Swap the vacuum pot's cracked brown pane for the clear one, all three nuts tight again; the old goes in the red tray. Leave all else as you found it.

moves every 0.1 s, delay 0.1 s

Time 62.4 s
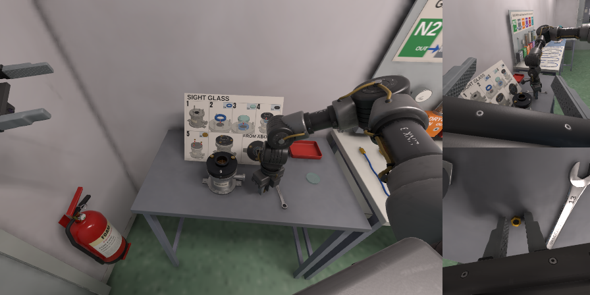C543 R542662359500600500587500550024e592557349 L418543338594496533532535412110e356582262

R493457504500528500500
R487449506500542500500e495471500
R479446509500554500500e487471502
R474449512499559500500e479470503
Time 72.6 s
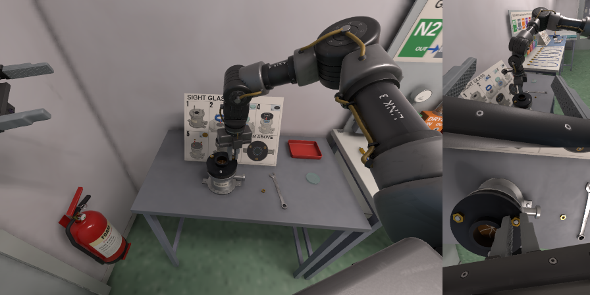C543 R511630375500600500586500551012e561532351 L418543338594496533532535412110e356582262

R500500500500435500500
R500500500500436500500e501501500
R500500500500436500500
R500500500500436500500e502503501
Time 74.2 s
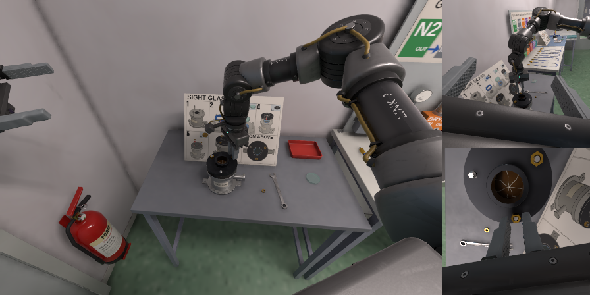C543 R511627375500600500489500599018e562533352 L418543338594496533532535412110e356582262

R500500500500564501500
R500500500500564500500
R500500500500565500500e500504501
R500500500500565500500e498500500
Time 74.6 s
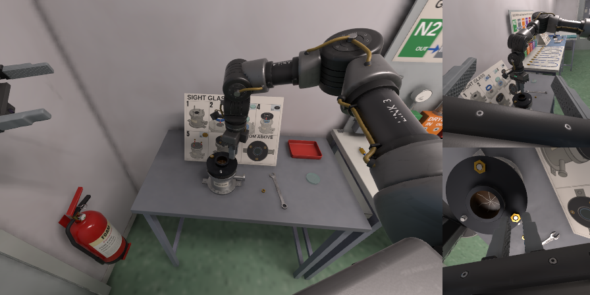C543 R511627375500600500561500580018e564537352 L418543338594496533532535412110e356582262

R500499499500564500500e501497499
R501500499500564500500e500500500
R501500500500564500500
R501500501500564500500e501500500
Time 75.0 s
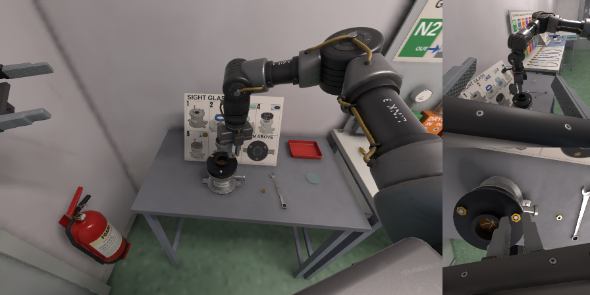C543 R511627375500600500600500505018e564537352 L418543338594496533532535412110e356582262

R501500501500564500500e500500500
R500499500500564500500e499495499
R500500499500564500500e500500500
R500500500500564500500e501501500
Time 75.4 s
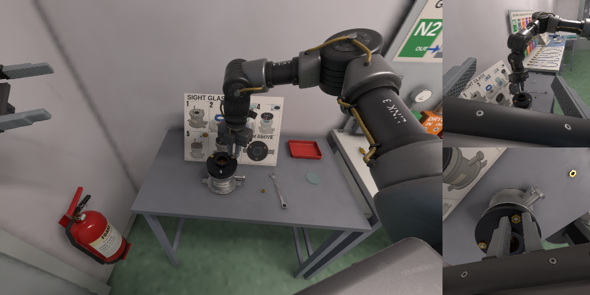C543 R512627375500600500569500427018e564536352 L418543338594496533532535412110e357582262

R501500500500565500500e501501500
R501500500500565500500e501501500
R500500500500564500500e500496499
R500500500500564501500
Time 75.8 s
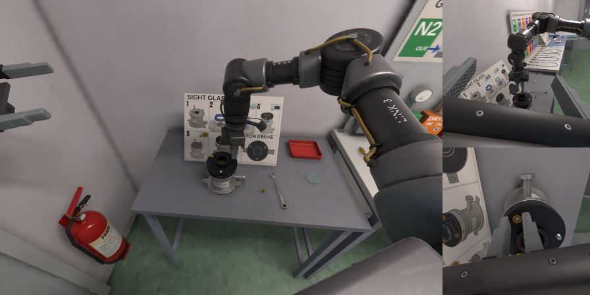C543 R512627375500600500477500403018e564536352 L418543338594496533532535412110e356582262

R500499500500565501500e499499500
R500500499499565500500e500500500
R500500500500564500500
R499503500500551500500
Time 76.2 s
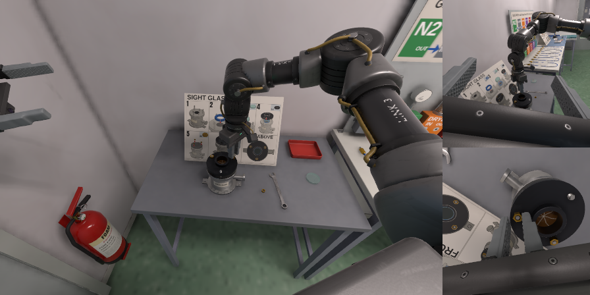C543 R512627375500600500416500446018e564537352 L418543338594496533532535412110e356582262

R499509500500528500500
R499511499
R499508499
hold
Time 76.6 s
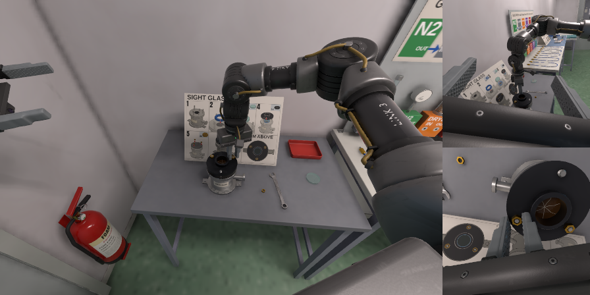C543 R511630375500600500405500468018e564541353 L418543338594496533532535412110e356582262

R500500499
hold
R500500500500500500491
R500500500
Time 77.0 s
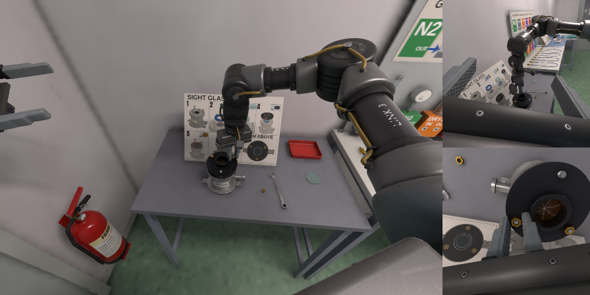C543 R511630375500600500405500468014e564541353 L418543338594496533532535412110e356582262

hold
hold
R500500500500496500500
R500500500500476500500e498494499
R500500500500454500500
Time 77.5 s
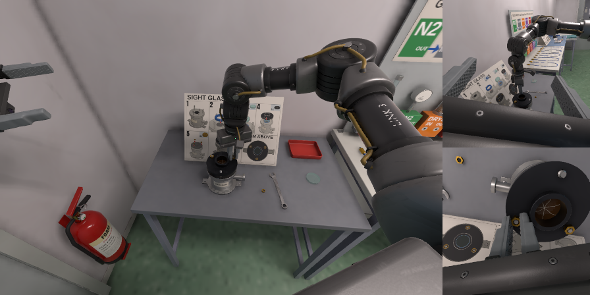C543 R511630375500600500407500464012e564540353 L418543338594496533532535412110e356582262

R500500499500440500500e498486497
R500500500500437500500
R500500500500437500500
R500500500500437500500e495487497
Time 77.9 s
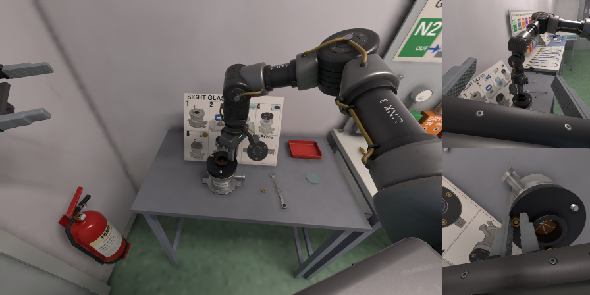C543 R511630375500600500469500405012e563535352 L418543338594496533532535412110e356581262

R500500500500437500500
R500500500501437500500e496492498
R500500500501437500500
R500500500501438500500e500500500
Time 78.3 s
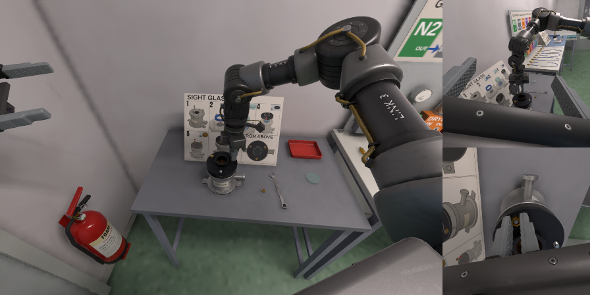C543 R511630375499600500552500414012e561532351 L418543338594496533532535412110e356582262

R500500500500437500500e500502501
R500500500500437500500
R500500500501437500500e500500500
R500500500501437500500
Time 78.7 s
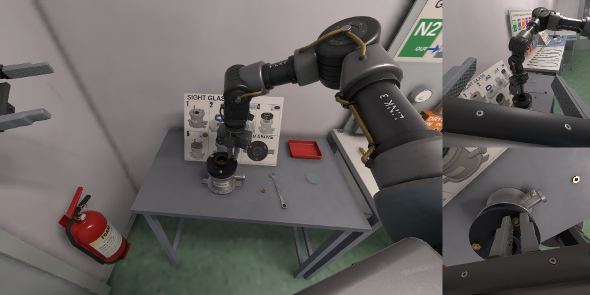C543 R511630375500600500596500473012e561532351 L418543338594496533532535412110e356582262

R500499500500438500500e501501500
R500499500500438500500e500500500
R500499500500438500500e502503501
R500499500501436500500
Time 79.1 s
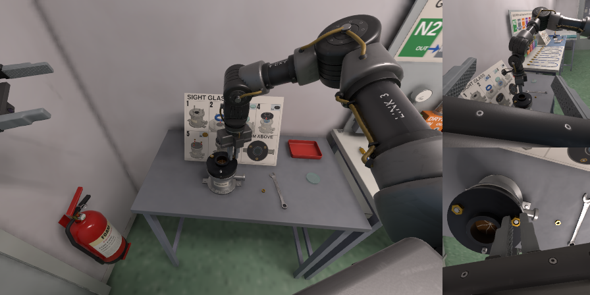C543 R511630375500600500578500562012e561532351 L418543338594496533532535412110e356582262

R500499500501436500500e501500500
R500499500500438500500
R500499500500438500500e501501500
R499499500500438500500
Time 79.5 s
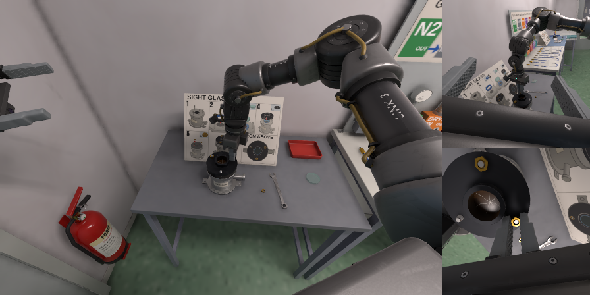C543 R511630375500600500504500600012e561531351 L418543338594496533532535412110e356582262

R499499500500437500500e502503501
R499499500500437500500
R500499500500437500500
R500499500500441500506
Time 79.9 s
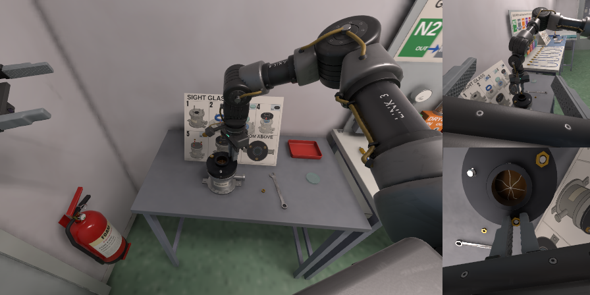C543 R511630375500600500435500576012e560531351 L418543338594496533532535412110e356582262

R500500499500460500500
R500500499500483500500
hold
R500499500500503500500
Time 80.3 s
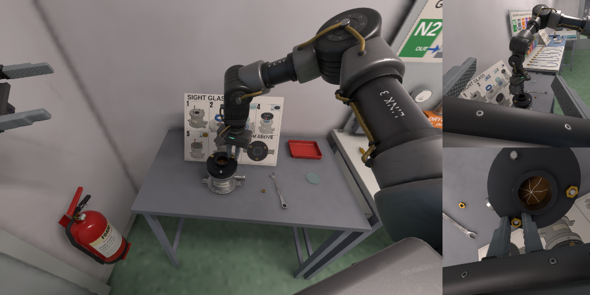C543 R511630375500600500408500539018e560529350 L418543338594496533532535412110e357582262

R500494500500517500500
R501489500500534500500
R501490500500551500500
R501496500500560500500
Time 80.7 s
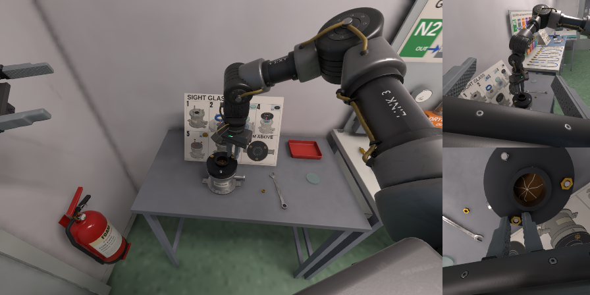C543 R511627375500600500424500565018e561529351 L418543338594496533532535412110e357582262

R500500500500565500500
R500501501500566500500
R500500500500566500500e505509502
R500500499500565500500
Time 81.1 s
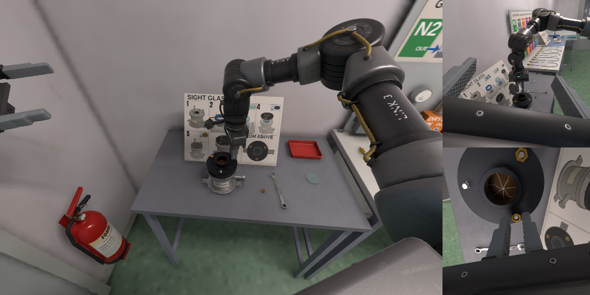C543 R511627375500600500501500600018e563534352 L418543338594496533532535412110e356582262

R500499500500565500500
R500500500500565500500e500504501
R500500500500566500500
R500500500500566500500e500496499
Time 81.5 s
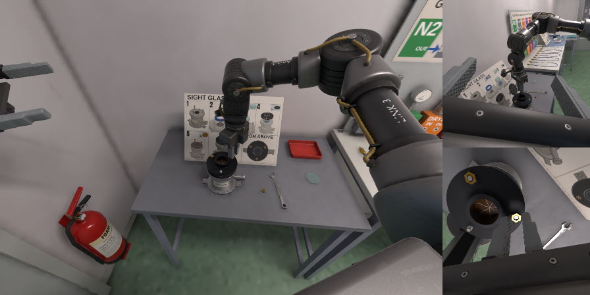C543 R511626375500600500585500553018e564537352 L418543338594496533532535412110e356582262

R500500500500566500500
R500499500500565500500e501496499
R500500499500566500500e501500500
R500500500500566500500e501500500
